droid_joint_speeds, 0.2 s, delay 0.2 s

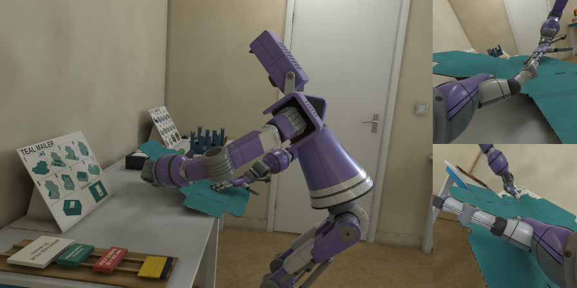R joints 35 56 -58 123 3 -19 34, 356 -67 734, 25 29 -92, 60 70 38, 96, tips 123 3 33, 27 145 94, 5 159 94, -19 152 87. L joints 79 51 -63 69 125 -66 -71, 513 211 797, -16 -31 -94, -33 91 -25, 88, tips 113 -45 56, 23 -142 99, 4 -153 102, -17 -145 97. Torso joints 396. Base. Camera -157 1511 1314, 35 -92 -19, -93 -37 6

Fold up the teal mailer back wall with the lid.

[-0.01, -0.01, 0.01, 0.00, 0.00, -0.01, -0.01, 0.00, 0.000, 0.000, 0.000, -0.004, -0.007, 0.008, -0.011, 0.006, -0.003, 0.008, -0.017, 0.021, -0.23, 0.45, 0.01, 0.87, -0.10, 0.45, 0.30, 0.07, 0.000, 0.000, 0.000, 0.032, -0.003, -0.009, 0.000, 0.016, 0.027, 0.000, 0.000, 0.000, 0.001, 0.000, 0.000, 0.00]
